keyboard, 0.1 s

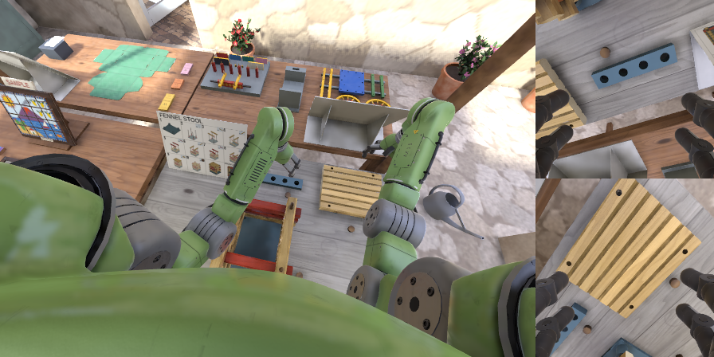R 417 632 366, -1 100 0, 48 0 -88, 100, tips 18 -58 146, 18 58 147, -18 57 147, -18 -58 146. L 43 610 363, 10 98 16, -82 -1 57, 100, tips 19 58 146, 18 -58 147, -18 -58 147, -18 58 146. Base. Camera 910, 0 90 44, 100 0 0

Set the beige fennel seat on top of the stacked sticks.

L> x1 B 7 -2 -0.1
